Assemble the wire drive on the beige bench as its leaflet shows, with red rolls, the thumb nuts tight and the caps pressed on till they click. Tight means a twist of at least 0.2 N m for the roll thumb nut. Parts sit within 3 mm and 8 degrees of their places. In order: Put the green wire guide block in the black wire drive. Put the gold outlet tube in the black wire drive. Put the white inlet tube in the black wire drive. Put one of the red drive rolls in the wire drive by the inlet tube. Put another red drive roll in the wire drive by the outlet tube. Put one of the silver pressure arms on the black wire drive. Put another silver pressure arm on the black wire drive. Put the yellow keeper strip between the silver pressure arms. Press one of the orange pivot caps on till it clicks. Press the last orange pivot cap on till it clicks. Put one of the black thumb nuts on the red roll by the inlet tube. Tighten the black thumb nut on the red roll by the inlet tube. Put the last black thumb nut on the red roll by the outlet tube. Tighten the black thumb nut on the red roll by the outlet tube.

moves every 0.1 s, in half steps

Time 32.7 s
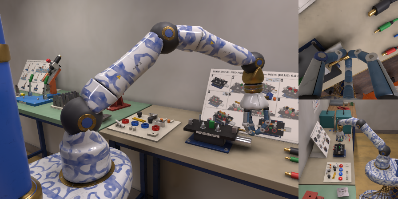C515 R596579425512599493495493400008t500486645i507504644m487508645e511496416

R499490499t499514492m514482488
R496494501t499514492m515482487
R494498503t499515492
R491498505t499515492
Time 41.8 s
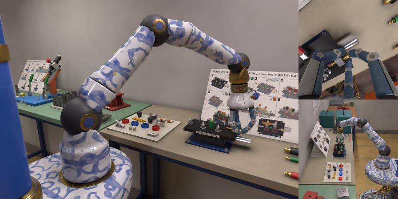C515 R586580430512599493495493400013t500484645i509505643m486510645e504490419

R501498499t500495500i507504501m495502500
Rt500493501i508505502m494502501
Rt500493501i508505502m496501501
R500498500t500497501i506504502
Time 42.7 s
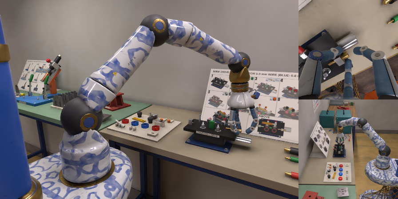C515 R586578430511599493495493400030t500476646i519511646m480511647e503490419

R473458511503500494500t500504499i496497499m506497498
R447456521508500490500t500512495i485491493m516491492
R415460534515498487500t500501500i499499500m502499500
R395470541518498484500t500507497i492496496m508495496
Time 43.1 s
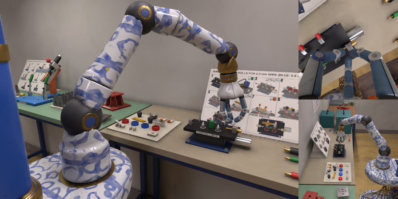C515 R575569435518598499495500400010t500485644i510506643m490506642e490479415

R384478545521498484500t500496503i507504504m493504504
R384484545523498487500m494503503
R386490547525498491500
R386494547523496496500t500498501
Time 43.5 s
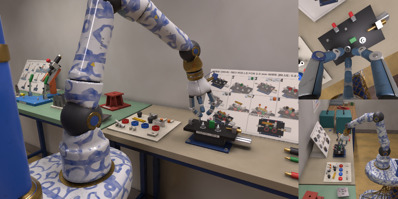C515 R553566444529595514498516401020t500482646i515509646m485509646e469467403

R384498548518496500500
R384500548514498504500
R386502547510498508500
R387504548505496512500
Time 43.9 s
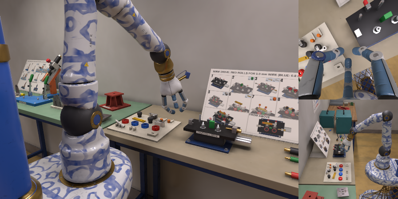C515 R525565457529592528500529404023t500480647i517510647m483510647e458464391

R388506550498498515500
R387510551491498517500
R387514551485500516500
R391516550479500516500
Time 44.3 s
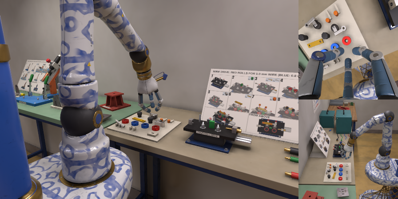C515 R500568468519595524498525403023t500480647i517510647m483510647e456464392

R411516542478500512500
R433516533481500506500
R443516527484500506500
R442520528484500506500e482512557
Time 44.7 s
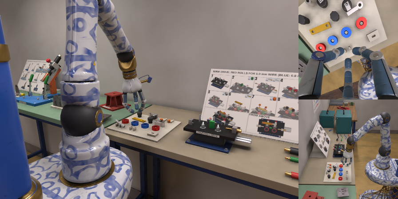C515 R483571475514599510497510401023t500480647i517510647m483510647e456466403

R439530531481502503500e458518573
R433540533480502502500e442528582
R442546528482500500500e447532575
R465548515487500501500e464528559
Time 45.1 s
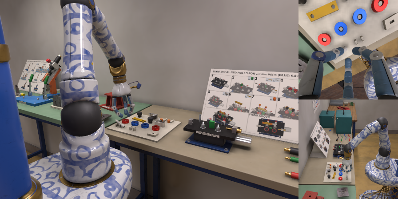C515 R471578481512599497495497400023t500480647i517510647m483510647e445471419

R486540505e480518537
R496520501
hold
hold
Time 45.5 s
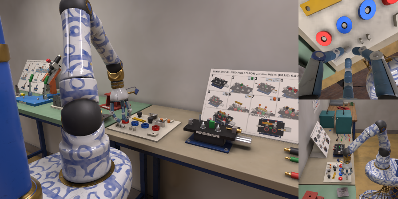C515 R468585482512599493495493400023t500480647i517510647m483510647e443473424

hold
R503516494
R505532490500498500500e485512516
R505534493e481514520
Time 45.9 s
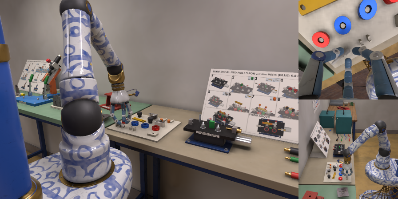C515 R468587481512599493495493400023t500480647i517510647m483510647e441474426

R501526499e486512518
R501514499500500500500
hold
hold
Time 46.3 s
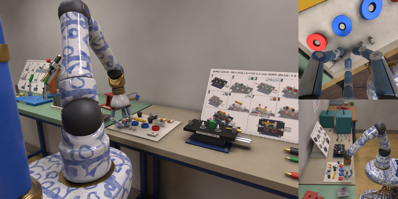C515 R468592481512599493496493400023t500480647i517510647m483510647e440476428

R500500500t500505500i496498500m505498500
hold
Rt500505500i495497500m505497500
Rt500504498i495497497m505496497
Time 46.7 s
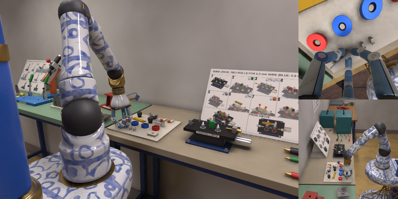C515 R468592481512599493496493400016t500484647i513508647m486509648e440476428

Rt500511494i487492492m514491491
Rt500517490i481489486m521487485
Rt500515491i484491489m518488487
Rt500512494i489494494m514489491
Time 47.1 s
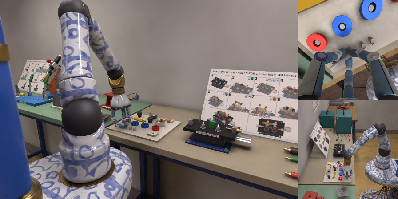C515 R469592481512599493496493400011t500486646i510505644m488509645e440476428

Rt500512493i488494493m514488490
Rt500513493
hold
R500492500
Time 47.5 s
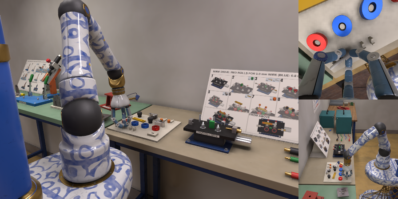C515 R468592481512599493496493400011t500485646i510505644m488508645e440476428

R500478500e489496488
R504464499504490502500e496486471
R510452496511472503500t500514493i487493493m516486489
R527448491521450502500t500513493i488494493m514487490
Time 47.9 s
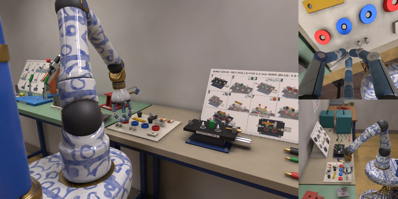C515 R470583480511599501511500401011t500485646i510505644m488508645e441473422

R546452485528430499500t500514493i487494493m515486489
R555462483527420491500t500516491i485492491m518485487
R558470483524416481500t500518489i483491488m520484484
R557478486517416474500t500519489i482490488m521483483
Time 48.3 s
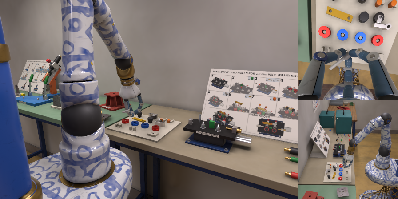C515 R481576478511597524560513421010t500485645i509505644m488508645e452466403

R556484487509416468500
R553488487502416463500i483491489
R553490487495416462500
R553492487489416461500
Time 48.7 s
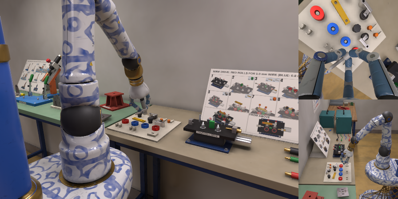C515 R493573475516592534596493473010t500486645i509505643m488508645e455464396

R554494489483416464500
R556496490479416468500
R557498489476416473500t500519489m521482483
R559498490475414482500
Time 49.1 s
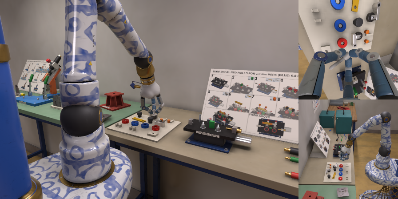C515 R505572472517593531588471537010t500486645i509505643m488508645e457465399

R561498490475412490500
R566500489477412499500
R569504489481412509500
R571512487488414519500
